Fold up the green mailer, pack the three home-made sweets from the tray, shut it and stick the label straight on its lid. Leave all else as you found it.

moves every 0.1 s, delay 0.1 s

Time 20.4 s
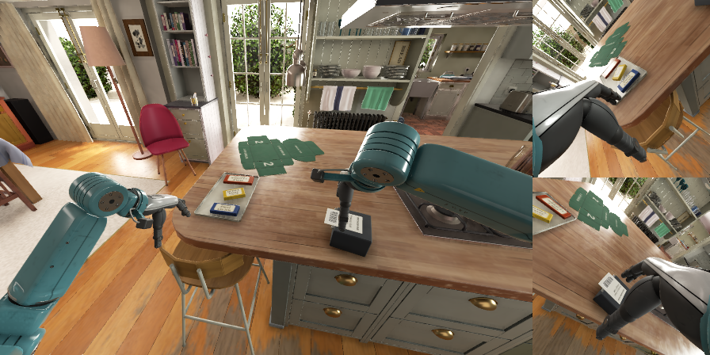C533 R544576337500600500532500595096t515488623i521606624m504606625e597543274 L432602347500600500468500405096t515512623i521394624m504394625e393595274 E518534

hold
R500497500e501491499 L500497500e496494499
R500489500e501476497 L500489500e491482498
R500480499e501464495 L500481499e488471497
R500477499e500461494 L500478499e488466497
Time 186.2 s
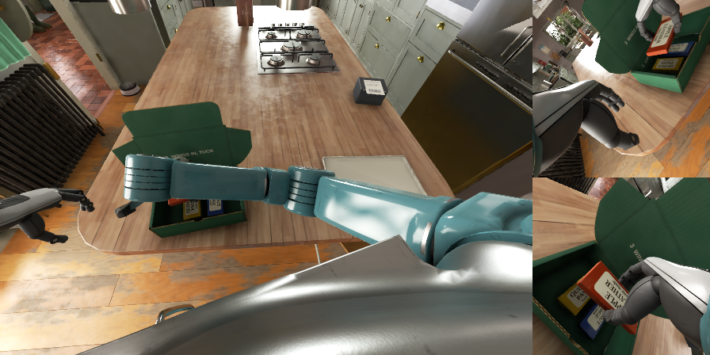C554 R448608323517598506467500595056t515511624i521581625m504582625e519580303 L388602296500600500479500402060t515491624i521416625m504416626e366539204 E482555

R501500500
hold
R500507500e503500502
R500520500e505498505
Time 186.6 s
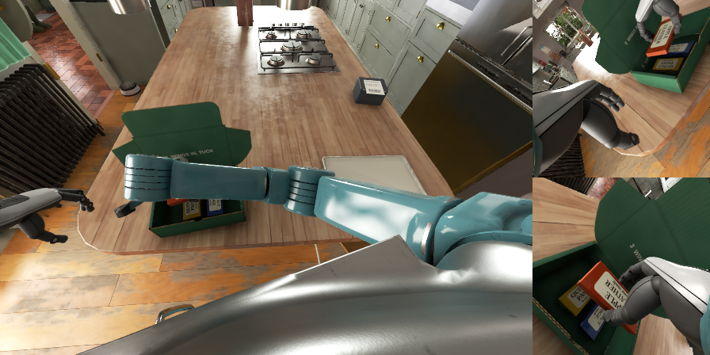C554 R448609322517598506467500594056t515511624i521581625m504582625e519580303 L388602296500600500479500402060t515491624i521416625m504416626e366539204 E482555

R500530501e507496507
R500533501e506495508
R500528501e504496506
R501521500e502498504
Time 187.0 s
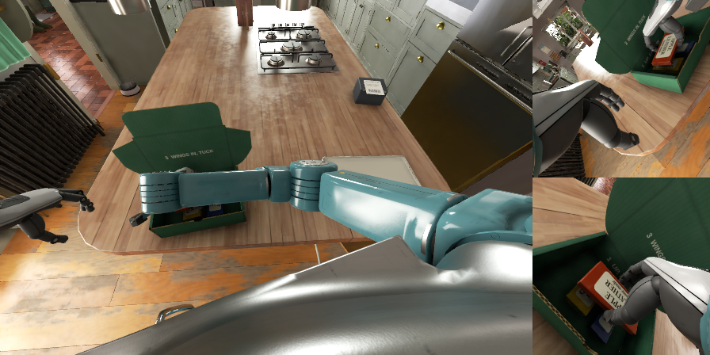C554 R448622323517598506467500594056t515511624i521581625m504582625e521579306 L388602296500600500479500402060t515491624i521416625m504416626e365539204 E482555

R500515500e501498502
R500513500e500499501
R500509500e500499501
hold
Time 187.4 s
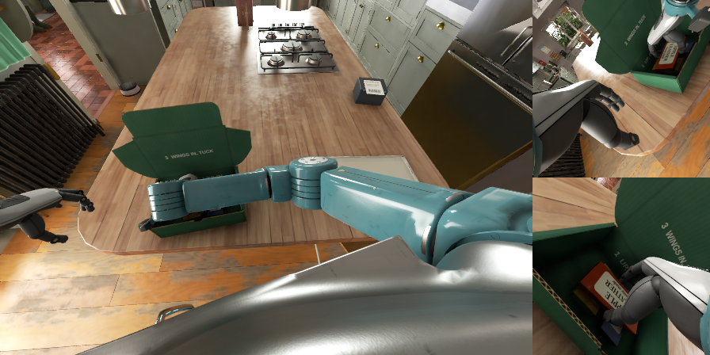C554 R448628323517598506467500594056t515511624i521581625m504582625e522578306 L388602296500600500479500402060t515491624i521416625m504416626e365539204 E482555

R500501500
hold
hold
L515501507500496494500t500493500i500505500m500506500
R500501500t500508500i500495500m500497500e499496503 L531502515501492487500t500487500i500511500m500512500
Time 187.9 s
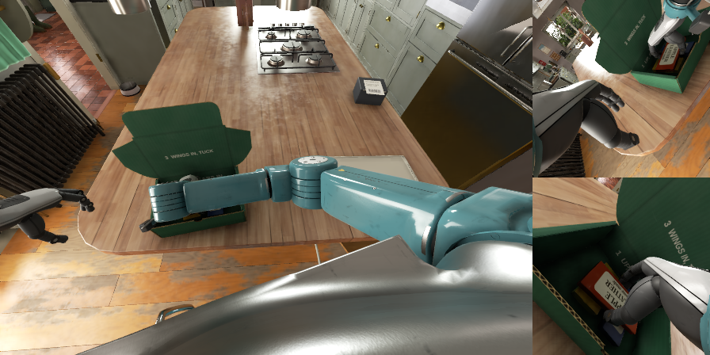C554 R448628323516598506467500594056t515511624i521581625m504582625e522578307 L390602297503600500481501402058t515489624i521417625m504417626e365540205 E482555

Rt500503500i500498500m500499500 L539503519501490484500t500487500i500512500m500512500
Rt500499500i500501500m500501500 L540503519501490484500t500489500i500512500m500513499
R500495500t500499500i500502500 L540503518501491485500t500491500i500511500m500506500
R500486500t500499500i500502500m500502500e499490507 L539503518501491485500t500496500i500506500m500506500
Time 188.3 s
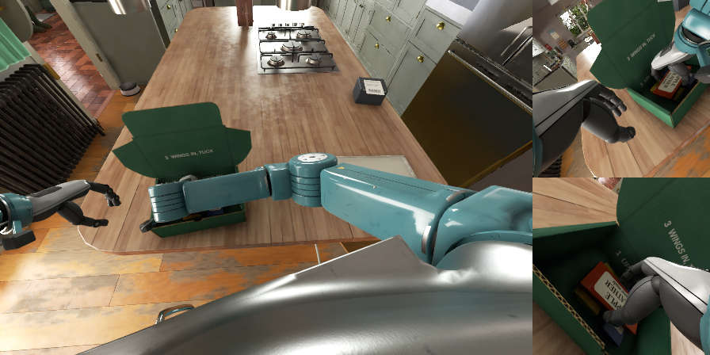C554 R448627323516598506467500594059t515509624i521583625m504583625e522577307 L408604304525597503495505400028t515475624i521432626m504432625e365548213 E482555

R500476500t500498500i500502500m500503500e497481512 L539503518501490484500t500497500i500504500
R500469500t500497500i500503500m500503500e497475515 L539504518501490484500t501500500i500502500m500501500
R500466500i500503500e496473514 L539504518501490484500t501493499i500506499m500503499
R501466498500499500500i500503500m500502500e498474513 L539504517501490484500t500499500i500501500m500501500
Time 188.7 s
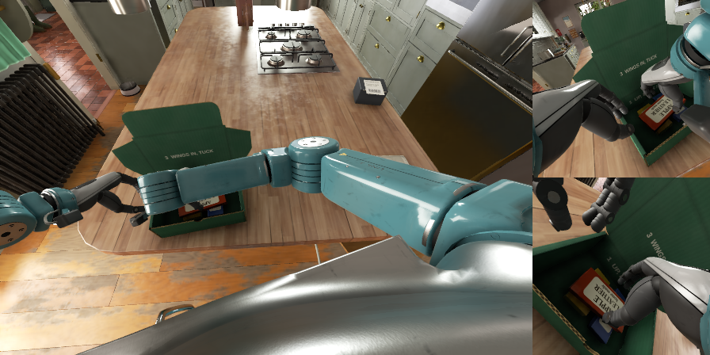C554 R448617323516598506467500594064t515507624i521585625m504586625e521570311 L423605311543590508509505400022t515473624i521436626m504434626e367555219 E482555

R506471488501493503500t500493500i500507500m500507500e508484513 L539503517501490484500t500495499i500503499m500503499
R514479479502487507500t500493500i500508500m500508500e524495515 L539504517501490485500t499501500i500497500m500499500
R526488488502483509500e542500519 L540504518501490485500m500499500
R535495503502482509500i500502500e558500520 L538504517501490486500t500502501
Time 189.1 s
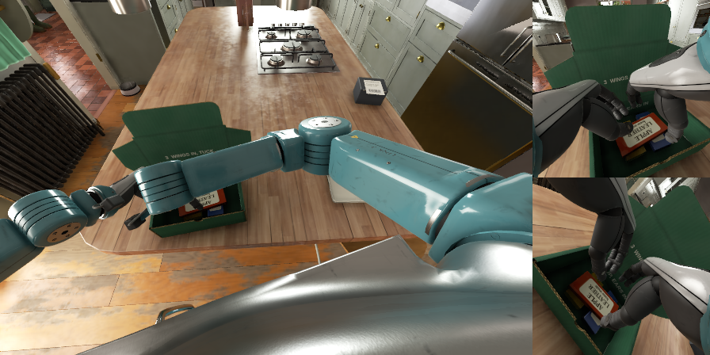C554 R454606318507599511452494588079t515500624i521594626m504593625e530563320 L442606320562576518525502403018t515470624i521437625m504436625e375571229 E482555

R539500513502482508500e568499517 L524503511501494491500
R539500515502483509500e572496511 L509501504501498496500
R538500515502483509500
R536500514502484508500
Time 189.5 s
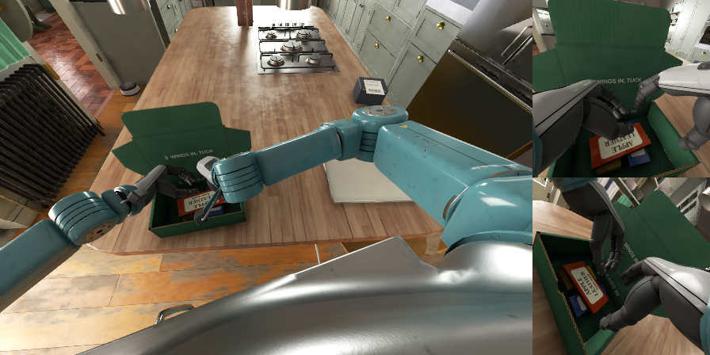C554 R469606323491599514433483573080t515499624i521594626m504594625e560562324 L449606322568570522531500405020t515471625i521436625m504435625e379577231 E482555

R524501510501489505500
hold
hold
hold
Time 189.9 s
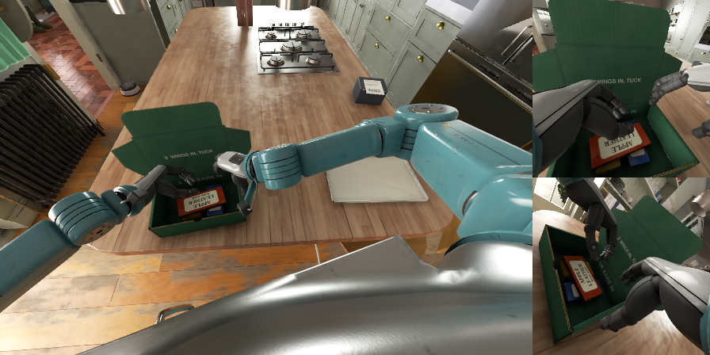C554 R475606325485598514427480565080t515499624i521594626m504594625e571561323 L449606322567571522530500405020t515471625i521436625m504435625e379577231 E482555

hold
B498503498
B491512494
B482524488
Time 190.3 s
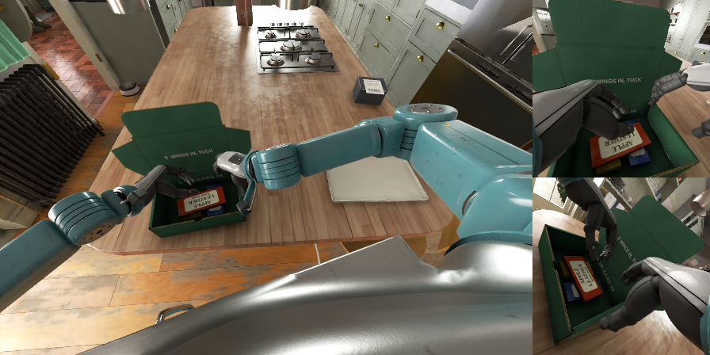C554 R475606325485598513427480566080t515499624i521594626m504594625e570561322 L448606322567571522530500405020t515471625i521436625m504435625e378577229 E482555

B475535483
B469542479
B467546477
B467546477
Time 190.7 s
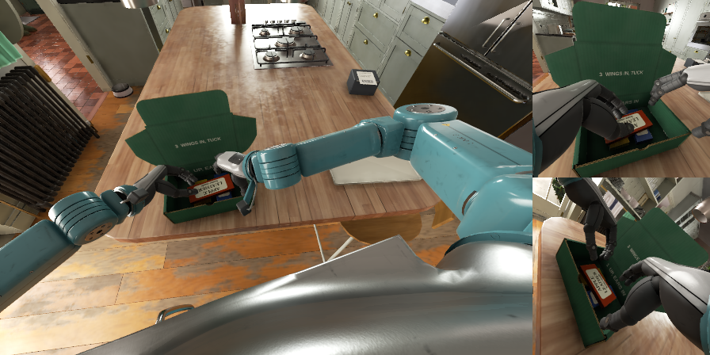C554 R475606325485598513427480566080t515499624i521594626m504594625e572561326 L449606322567571522530500405020t515471625i521436625m504435625e380577232 E482555

B471541479
B477532484
B485520490
B494508495
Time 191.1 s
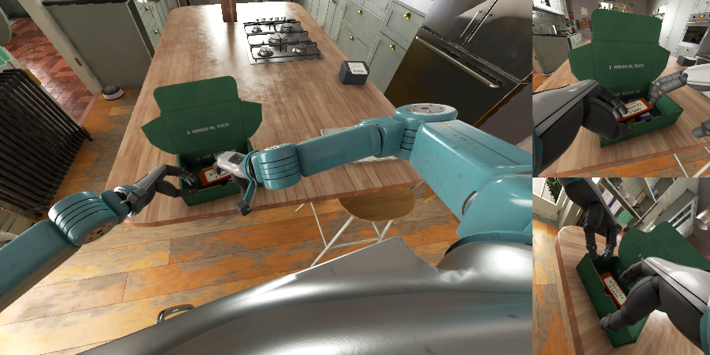C554 R475606326485598514427480566080t515499624i521594626m504594625e572561324 L449606323568570522530500405020t515471625i521436625m504435625e379577231 E482555

hold
hold
hold
hold
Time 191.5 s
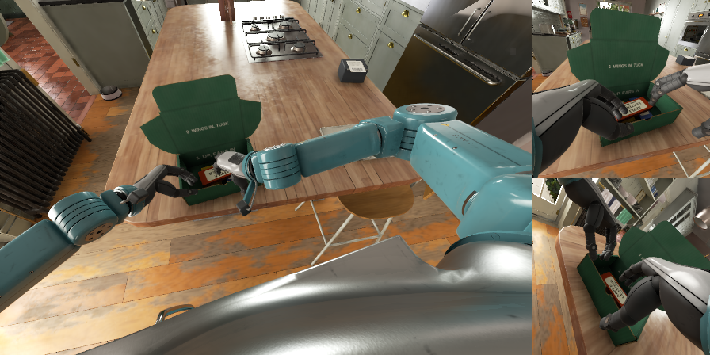C554 R475606325485598513427480566080t515499624i521594626m504594625e571561323 L448606322567571522530500405020t515471625i521436625m504435625e379577230 E482555

hold
hold
hold
Re501508497
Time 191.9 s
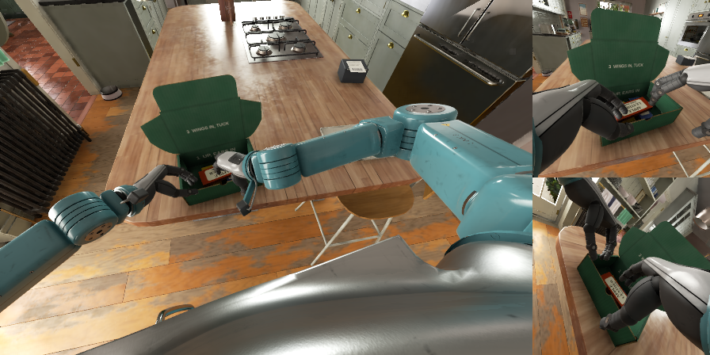C554 R475606325485598513427480566080t515499624i521594626m504594625e571561323 L448606322567571522530500405020t515471625i521436625m504435625e379577230 E482555

Re502521490
Re502531485
R500500500e501534482
Re499535480
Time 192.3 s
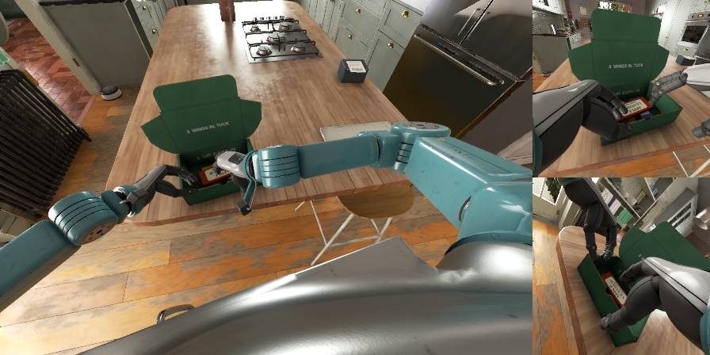C554 R475606325485598513427480566080t515499624i521594626m504594625e572571318 L449606322567571522530500405020t515471625i521436625m504435625e379577231 E482555

Re497534477
Re496533476
Re493532474
Re491531473
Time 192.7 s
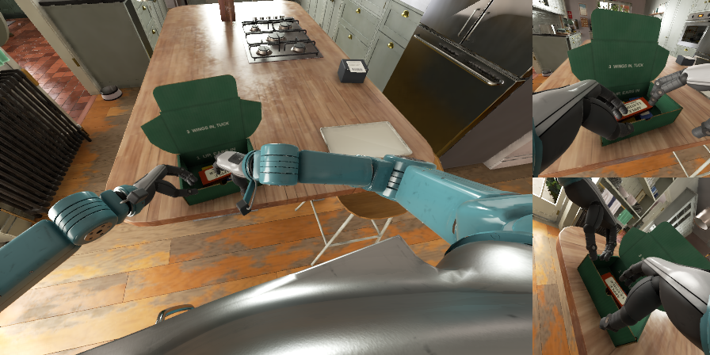C554 R475606325485598513427480566080t515499624i521594626m504594625e570585308 L448606322567571522530500405020t515471625i521436625m504435625e379577231 E482555

Re489529471
Re490522477
hold
hold
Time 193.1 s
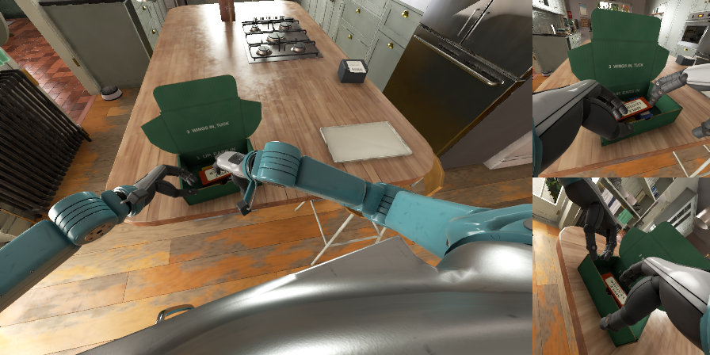C554 R475606326485598513427480566080t515499624i521594626m504594625e566594299 L449606322567571522530500405020t515471625i521436625m504435625e379577231 E482555

R500500500
hold
hold
R498486513504505505500 L508507507
R496472527508510509500 L517515514
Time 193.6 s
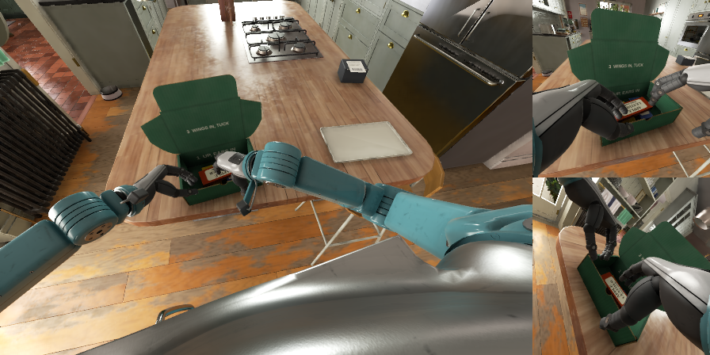C554 R475604327483597516430477567080t515499624i521594626m504594625e566594299 L450607323567571522530500405020t515471625i521436625m504435625e380578232 E482555

R495465534510512512500 L521518517
R494465533511511512500 L520518516
R495465531512511512500 L515518510
R495466530513510511500 L510519505
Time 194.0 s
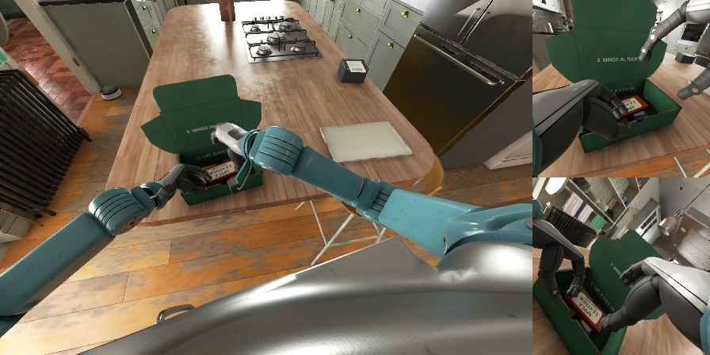C554 R472589342471590534447456572080t515499624i521594626m504594625e562593301 L458615329568571521530500405020t515471625i521436625m504435625e388586238 E482555

R494466530513509511500 L507519503
R494467529514508511500 L507518502t500496500i500502500m500502500
R494468529515507512500 L505512501t500494500i500504500m500505500
R493471529516505511500 Lt500494500
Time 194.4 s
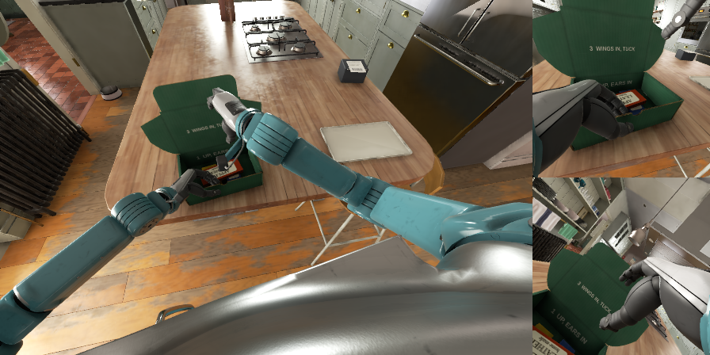C554 R470576353464578552462437568080t515499624i521594626m504594625e559593302 L460621330568571521530500405018t515469625i521436625m504436625e391589238 E482555

R492479531516504510500e494499501 Lt500495500i500504500m500505500
R491489534517503509500e495502498 Lt500495500i500504500m500505500
R490500535518501508500e494506493 Lt500495500i500504500m500505500
R490508531517500507500e491508490 Lt500495500i501505500m500505500
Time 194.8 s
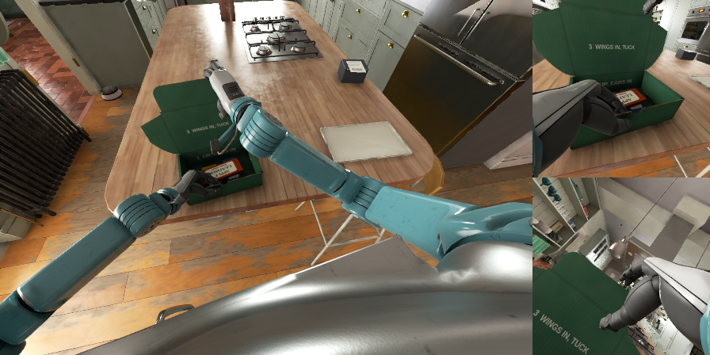C554 R465568370457555572476416549080t515499624i521594626m504594625e555593301 L460622330567571522530500405004t515462625i521442625m504444625e391589238 E482555

R493508518511499504500e493506492 L500501500t500495500i501505500m500505500
L500502500t500499500i500505500m500500499
R500499501 Lt500497499i500503500m500501499
Lt500490496i499504498m500503498
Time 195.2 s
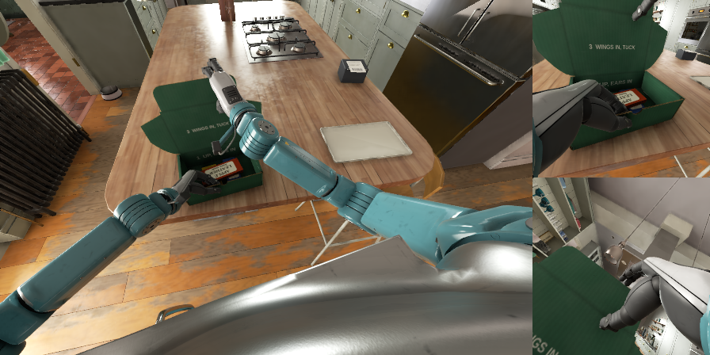C554 R463570375455546576479411541080t515499624i521594626m504594625e553595300 L460622330567571522530500405000t516461625i521446626m504445625e392589238 E482555

Lt501483493i499509496m500506498
Lt502478491i499512494m501508497
Lt502480492
R499503502
R498508505500500499500
R498510506503500501500e497503496 Lt501480492
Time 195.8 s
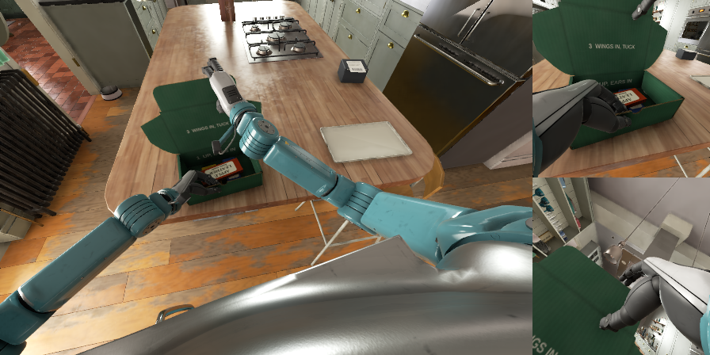C554 R463570375455546576479411541080t515499624i521594626m504594625e553595300 L460622330567571522530500405000t516459624i522446625m505446625e392589238 E482555

R499509503507500504500e498506491
R500508500510500506500e498508489
R500507499511500506500e498507490
R500508499511501506500e499504495
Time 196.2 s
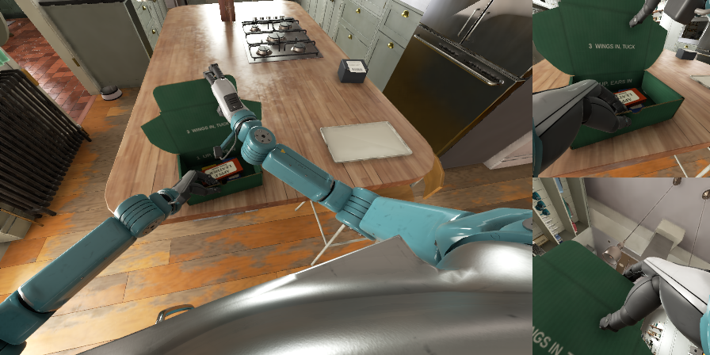C554 R463573377453535581484406531080t515499624i521594625m504594625e552598296 L460622330567571522530500405000t516459624i522446625m505446625e392589238 E482555

R500508498513501507500e501499500
R500510497513500508500
R499513497512500507500i500496501
R500515496509500505500i499494501
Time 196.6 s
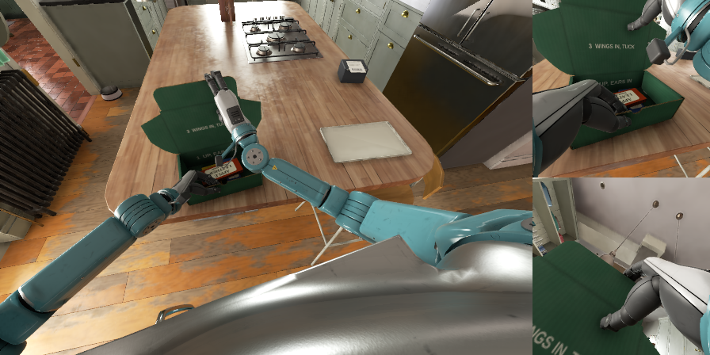C554 R463575376451516586494401515082t514500624i522600624m504594625e551597297 L460622331567571522530500405000t516458624i522446625m505446625e392589238 E482555

R502516492503499501500i499490501
R505516487498499498500t501498500i499487502
R507516482495500496500i500483503
R508518479494500496500i500480504m500495501
